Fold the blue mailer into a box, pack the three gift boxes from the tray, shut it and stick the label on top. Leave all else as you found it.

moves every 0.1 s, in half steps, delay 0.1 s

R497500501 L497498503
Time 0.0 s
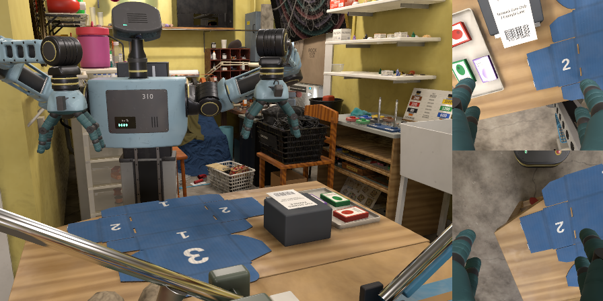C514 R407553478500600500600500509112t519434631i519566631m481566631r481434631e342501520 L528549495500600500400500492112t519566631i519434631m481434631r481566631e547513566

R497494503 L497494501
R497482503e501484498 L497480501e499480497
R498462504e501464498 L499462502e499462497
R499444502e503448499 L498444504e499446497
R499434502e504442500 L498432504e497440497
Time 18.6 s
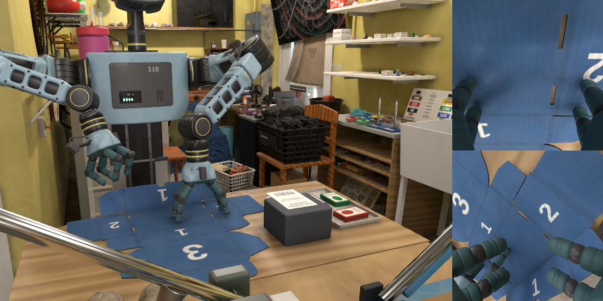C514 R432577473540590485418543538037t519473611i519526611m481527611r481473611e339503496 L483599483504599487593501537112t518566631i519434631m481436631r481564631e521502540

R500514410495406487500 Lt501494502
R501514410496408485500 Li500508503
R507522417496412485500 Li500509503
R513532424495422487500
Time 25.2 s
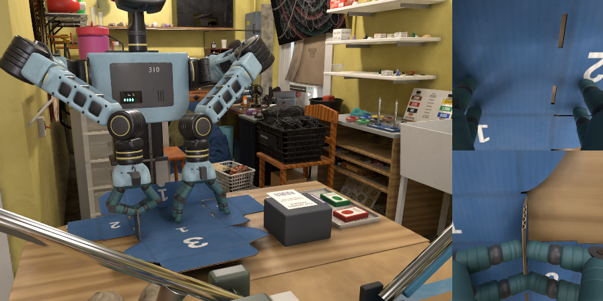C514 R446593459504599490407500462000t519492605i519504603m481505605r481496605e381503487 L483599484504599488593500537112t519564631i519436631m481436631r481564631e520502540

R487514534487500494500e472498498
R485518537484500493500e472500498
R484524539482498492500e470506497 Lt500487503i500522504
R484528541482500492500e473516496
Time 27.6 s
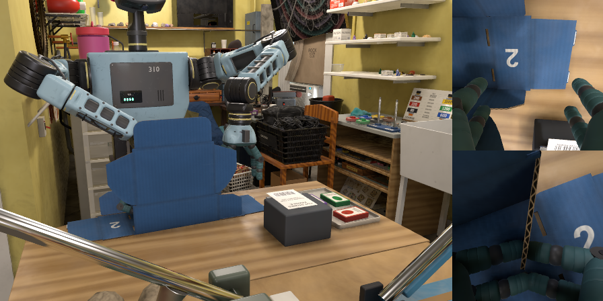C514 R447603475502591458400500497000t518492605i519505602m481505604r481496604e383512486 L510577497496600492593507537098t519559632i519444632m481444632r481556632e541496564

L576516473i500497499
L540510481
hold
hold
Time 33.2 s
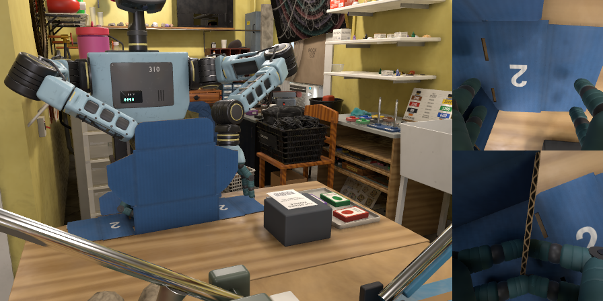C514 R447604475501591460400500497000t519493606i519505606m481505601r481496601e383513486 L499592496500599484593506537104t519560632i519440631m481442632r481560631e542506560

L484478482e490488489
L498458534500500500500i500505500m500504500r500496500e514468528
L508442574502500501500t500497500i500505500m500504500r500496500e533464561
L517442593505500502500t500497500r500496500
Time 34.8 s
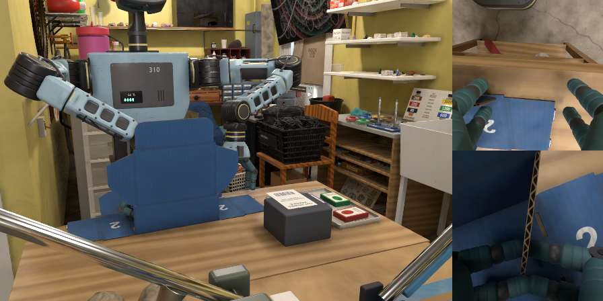C514 R447604475501591460400500497000t519493606i519505606m481505601r481496601e383513486 L506596524497599484593508537087t519552631i519449631m481449631r481551631e552515587

L508490411511500505500i500499500
L485486407517498506500
L451484414516498507500
L422486431515500507500
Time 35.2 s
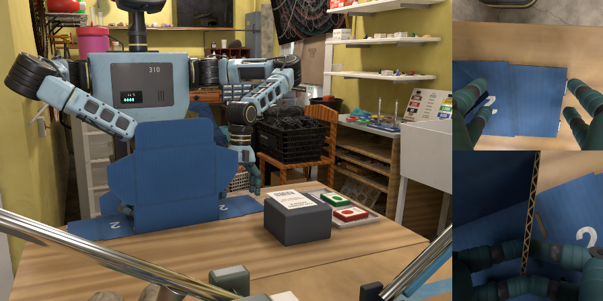C514 R447604475501591460400500497000t519493606i519505606m481505601r481496601e383513486 L507595510495599490593508537088t519552631i519448631m481449631r481552631e549514575

L404492465e459496417
L401502496504500502500e468494441
L415510518
L436510526t500495500i500505500m500506500r500495500
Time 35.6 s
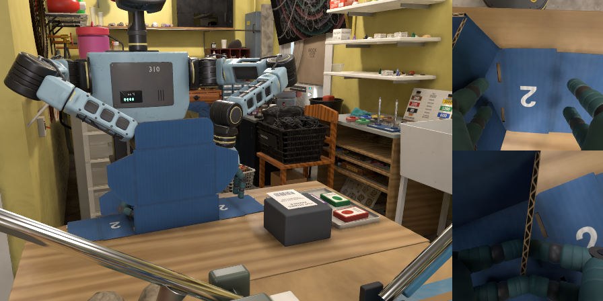C514 R447604475501591460400500497000t519493606i519505606m481505601r481496601e383512486 L494593502492600497592508538087t519552631i519449631m481449631r481552631e543513560

L473484507501500498500t500489494i500511492m500512492r500489493
L500454487502500495500t500489493i500511491m500512491r500489492
L511436476505500489500t500485485i500516484m500517484r500485485
L506436478507500485500t500485485i500514485m500515485r500485485
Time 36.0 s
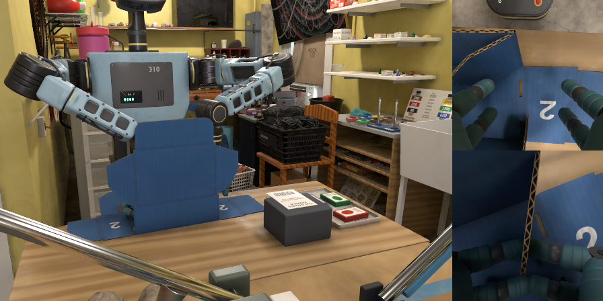C514 R447604475501591460400500497000t519493606i519505606m481505601r481496601e383513486 L487590504494600497592506538065t519541626i519460625m481460625r481542626e540511557

L501458487t500488487i500512488m500512488r500487487
L499478493t500491491i500509491m500508491r500490490
Lt500499499i500502499m500502499r500498499
Lt500492496i500512494m500512494r500487494
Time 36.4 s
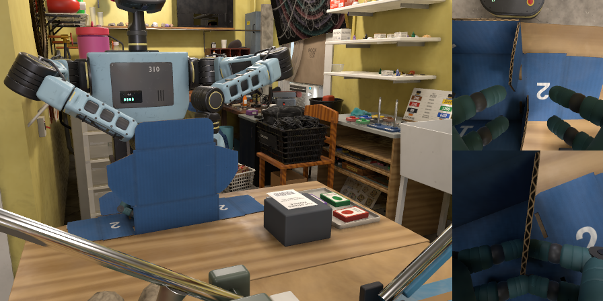C514 R447604475501591460400500497000t519493606i519505606m481505601r481496601e383513486 L488583502500600500592500538038t519527612i519473612m481473612r481528612e538508555

Lt500497498i500502498m500502498r500498498
Lt500499498i500501498
Lt500501500i500498500m500497500r500502500
L500500500r500501500
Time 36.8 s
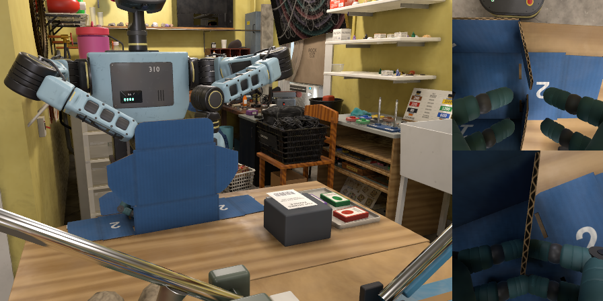C514 R447604475501591460400500497000t519493606i519505606m481505601r481496601e383513486 L488583502500600500592500538029t519523609i519478609m481478609r481523609e538508555

hold
L499498502
hold
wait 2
L506530483
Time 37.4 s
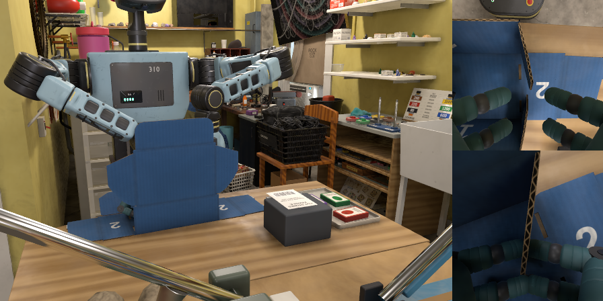C514 R447604475501591460400500497000t519493606i519505606m481505601r481496601e383513486 L488583502500600500592500538030t519523609i519477609m481477609r481523609e538508555

L511556470t500495500i500505500m500505500r500495500
L510566469
L505556480t500495500i500505500m500505500r500495500
L499538493t500495500i500505500m500505500r500495500
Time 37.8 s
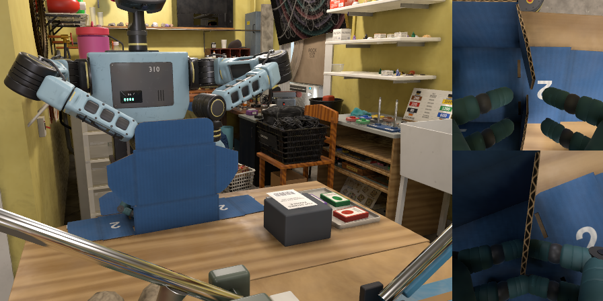C514 R447604475501591460400500497000t519493606i519505606m481505601r481496601e383513486 L489589498500600501592500538024t519520609i519480609m481479609r481520609e537511552

L499524497t500496500i500505500m500505500r500495500
L498514499t500498499i500502499m500502499r500498499
L496510498t500497498i500505497m500505497r500495497
L496508498t500495496i500507495m500507495r500492495
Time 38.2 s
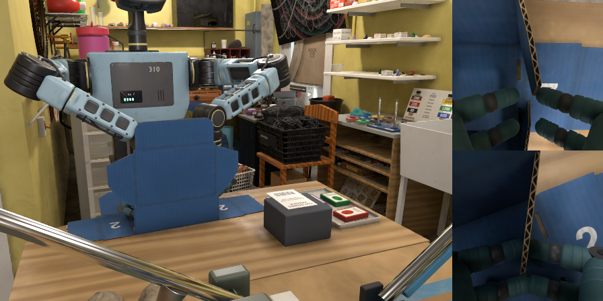C514 R447604475501591460400500497000t519493606i519505606m481505601r481496601e383513486 L489595498500600500592500538014t519515609i519485609m481485609r481515609e536514551

L496508498t500496498i500506497m500506497r500494497
L496506498t500497502i500503502m500503502r500497502
L496504498t500498503i500502504m500502504r500498504
L495502498t500497502i500502503r500498503
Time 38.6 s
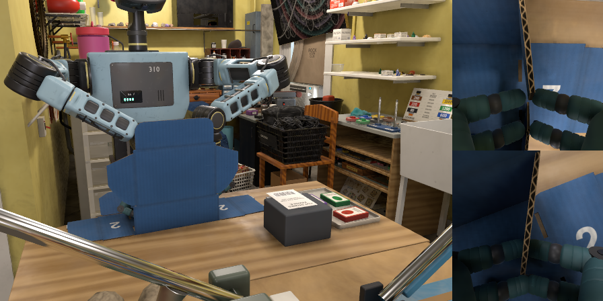C514 R447604475501591460400500497000t519493606i519505606m481505601r481496601e383513486 L489596497500600500592500538004t519511607i519491606m481490606r481510606e536514551

L495502496t500496500i500504501m500503501r500496501
L495508491t500495500i500505500m500505500r500495500
L496516485t500500499i500501499m500501499r500499499
L496524480t500498498i500504497m500504497r500497497
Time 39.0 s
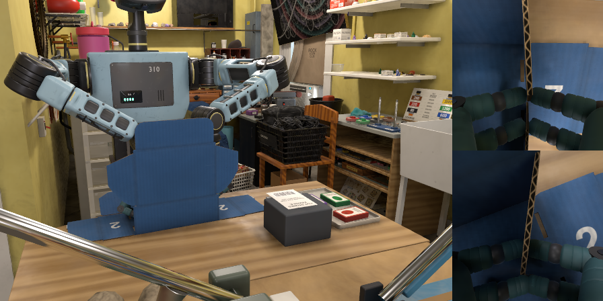C514 R447604475501591460400500497000t519493606i519505606m481505601r481496601e383513486 L488596497500600500592500538000t519508609i519492609m481492609r481507609e535515550

L497532479t500497496i500507494m500506495r500494494
L496534480t500495496m500507495r500493494
L496536485t500496497r500494496
L498540486m500505499r500495499
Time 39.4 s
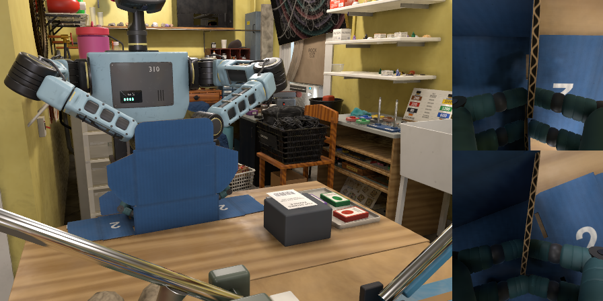C514 R447604475501591460400500497000t519493606i519505606m481505601r481496601e383513486 L487599494500600500592500538000t519508608i519494608m481493606r481506606e533517548

L500546487m500505499r500495499e486516487
Ri500483483e506506501 L500546491
L498542495
L499534497
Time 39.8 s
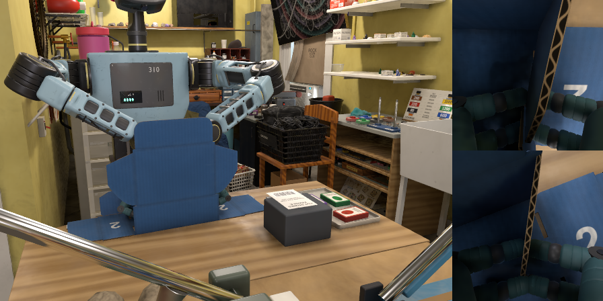C514 R447604475501591460400500497000t519492607i519505606m481505601r481496601e383513486 L486604492500600499592500538000t519508607i519494608m481493605r481506605e531518546

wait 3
Lt500497500i500504498m500504501r500495501
L500526500t500498500i500503499m500503501r500496502
Lr500497502
Li500502500m500502502
L500526500t500499501r500497502
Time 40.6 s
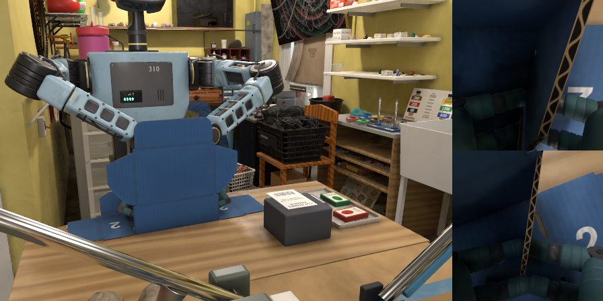C514 R447604475501591460400500497000t519492607i519505606m481505601r481496601e383513486 L486605492500600499592500538000t519508606i519494606m481493605r481507605e530519545

hold
hold
R499514497485498500500 Li500501501m500502501r500498501
R499512497476498500500
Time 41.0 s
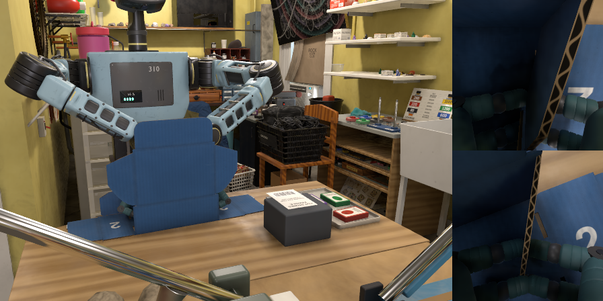C514 R447604475501591459400500497000t519492607i519505606m481505601r481496601e383513486 L486605492500600500592500538000t519508606i519494606m481493606r481507606e530519545

R499510497476498500500
R499508497
hold
Rt500513487i500482480m500485492r500516492
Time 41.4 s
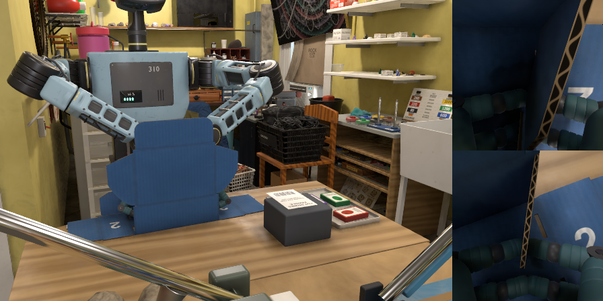C514 R447603474502588452400500497000t519492608i519505608m481505601r481495601e385512486 L486605492500600500592500538000t519508606i519494606m481493606r481507606e530519545

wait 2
R499504497 L500522500t500496500i500506498m500507498r500493498
R499502497t500510491i500485485m500488494r500512494 L500520500t500491495i500513491m500513491r500486491
R499500497t500504497i500494495m500496498r500504498 Lt500487490i500519483m500519483r500481483
R499498497t500499500i500501500m500501500r500499500
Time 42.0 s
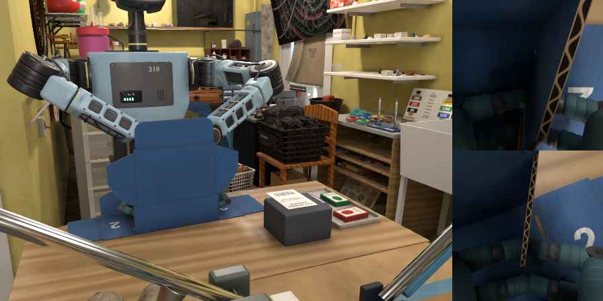C514 R447603474502588452400500497000t519492608i519505608m481505601r481495601e385512486 L486605492500600500592500538000t519507606i519494606m481493605r481507605e530519545

Rt500497500i500503500m500503500r500497500 Lt500488491m500518484
R495494496496496500500t500495499i500505499m500504500r500496500 Li500518484
R477480487505480502500m500501500r500499500
R456458482514464504500t500495500i500507500m500503501r500497501
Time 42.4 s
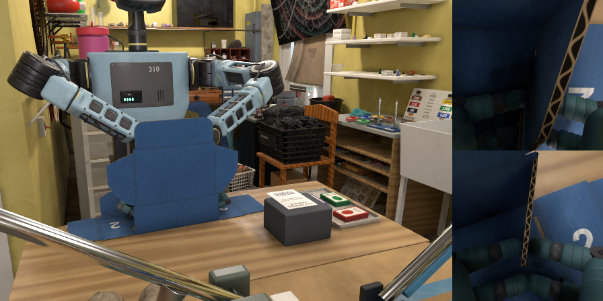C514 R447603474502586450400500496003t519489609i519508609m481507602r481492602e385512486 L486605492500600500592500538000t519507605i519494605m481494605r481506605e530519545

R449426487517466501500t500490500i500513500m500511504r500489504e397430504
R451402497517484497500t500494501i500508501m500509506r500491506e404426513
R459406508524524487500t500488504i500514504m500516509r500484509
R461428513535560476500m500513507r500487507
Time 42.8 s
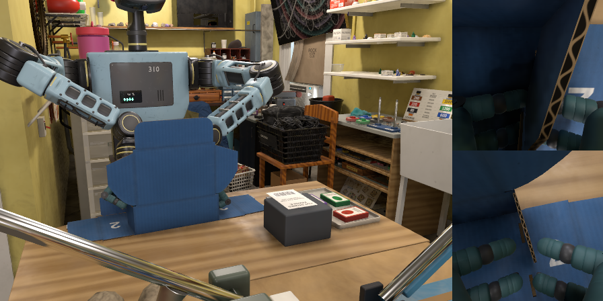C514 R439593472509590457402500480022t519480609i519518609m481515605r481485605e371502487 L486605492500600500592500538000t519507605i519494605m481494605r481506605e530519545

R460454515545588470500m500510505r500490505
R458468516549600465500
R458474516550604463500t500499500m500503501r500497501e418516520
R459476517550604463500
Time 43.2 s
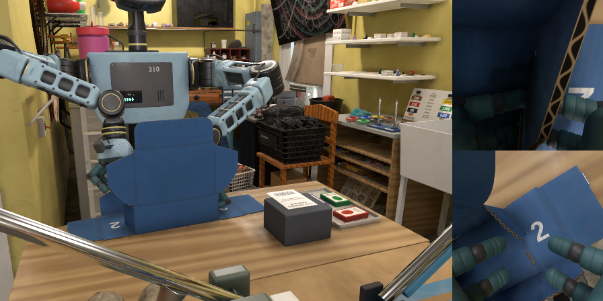C514 R433583475510596474404516522039t519472613i519527612m481526612r481474612e357500489 L486605492500600500592500538000t519507605i519494605m481494605r481506605e530519545

R459476517549602465500
R459480517551602466500
R461484513550604468500
R466492513551604470500e426526541
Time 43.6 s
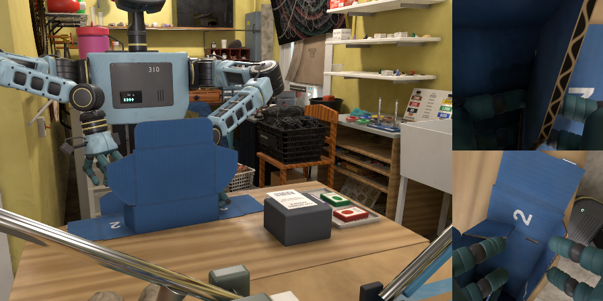C514 R425578479523597494445518581040t519472612i519528612m481528612r481472612e339505496 L486605492500600500592500538000t519507605i519494605m481494605r481506605e530519545

R471502511552604478500e440524536
R475514511554604483500e453522531
R479524508557604486500e467522524
R480530506558602489500
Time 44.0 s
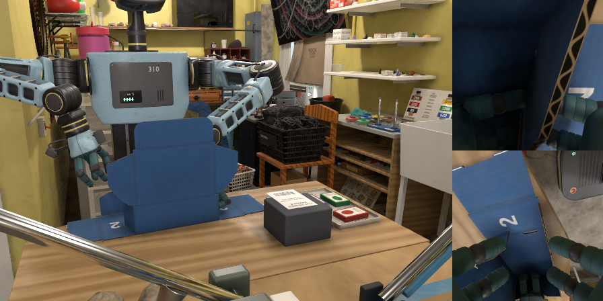C514 R421578481535594503495498600040t519472612i519528612m481528612r481472612e331508501 L486605492500600500592500538000t519507605i519494605m481494605r481506605e530519545

R482532505559602492500
R482534505559602492500
R484534506559604492500
R487538505554598492500
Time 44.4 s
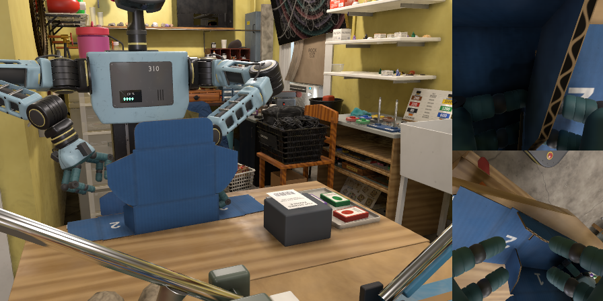C514 R418583483545589510550466580040t519472612i519528612m481528612r481472612e326512505 L486605492500600500592500538000t519507605i519494605m481494605r481506605e530519545

R496558505533570491500
R507576499510538492500
R519564478497514492500
R532536455492502494500
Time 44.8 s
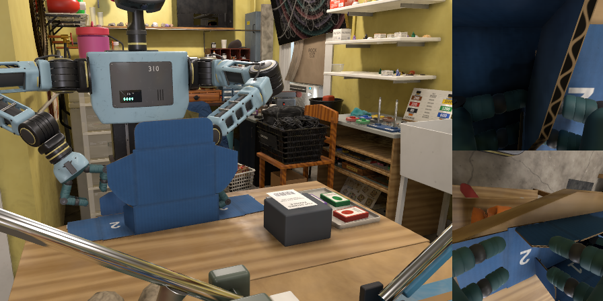C514 R417591483554584508575448541040t519472612i519528612m481528612r481472612e323516507 L486605492500600500592500538000t519507605i519494605m481494605r481506605e530519545

R548508443478500490500
R566492447465500486500
R589490468466500487500
R604492495
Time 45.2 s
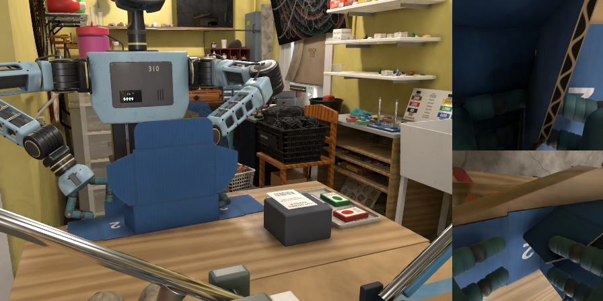C514 R425595474559581496572449547040t519472612i519528612m481528612r481472612e331517501 L486605492500600500592500538000t519507605i519494605m481494605r481506605e530519545

R600500526511500505500
R585510550537500515500
R559512562548500520500
R533508557543500517500m500499500r500501500
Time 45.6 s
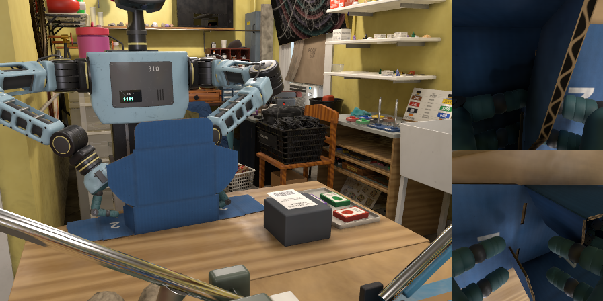C514 R439595477558582499573449546039t519472612i519527612m481528612r481472612e341517494 L486605492500600500592500538000t519507605i519494605m481494605r481506605e530519545

R505476518516500507500t500503499i500496499m500496499r500504499
R479446473493498497500t500505498i500493497m500492497r500508497
R444434450490488498500t500505498i500492497
R412440451503476503500t500499500i500502500m500502500r500498500
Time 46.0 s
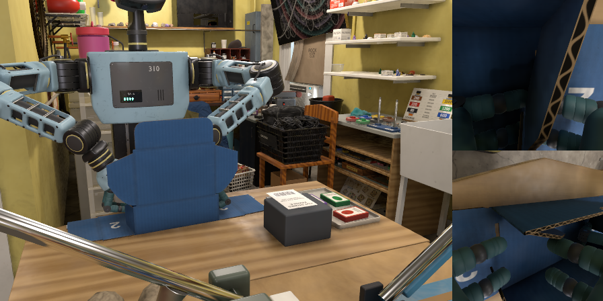C514 R442593482553584511576447538035t519474612i519525611m481525611r481475611e345516492 L486605492500600500592500538000t519507605i519494605m481494605r481506605e530519545

R389452458516466509500i500505501r500495501
R380464465521460512500
R380488469521462512500
R384518469520466509500
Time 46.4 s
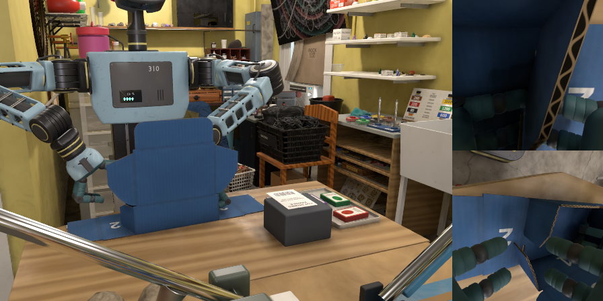C514 R426584475548585522571448548036t519474612i519526611m481526611r481474611e335515497 L486605492500600500592500538000t519507605i519494605m481494605r481506605e530519545

R402558468515478507500
R420584472e503524497
R449574481
R474544490
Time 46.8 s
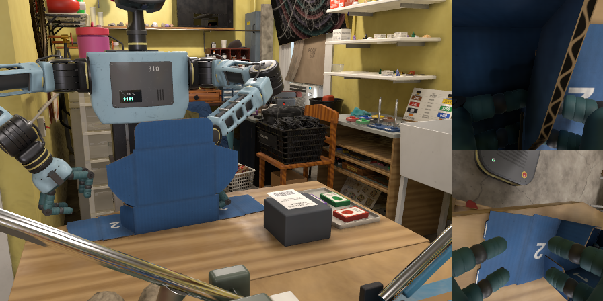C514 R409590470541584536565446553037t519473612i519527611m481526611r481473611e333518499 L486605492500600500592500538000t519507605i519494605m481494605r481506605e530519545

hold
hold
hold
hold
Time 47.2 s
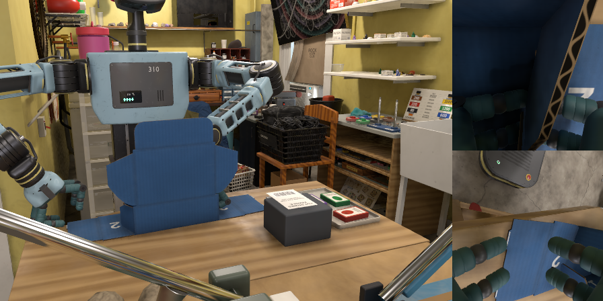C514 R405596469540584536565446553037t519473612i519527611m481526611r481473611e333519498 L486605492500600500592500538000t519507605i519494605m481494605r481506605e530519545

hold
R510460502499500502500t500494505i500507506m500507506r500493506
R521424503496504505500t500485516i500519520m500519520r500481520
R537414497484514517500t500484518
R551430490470524528500t500489513
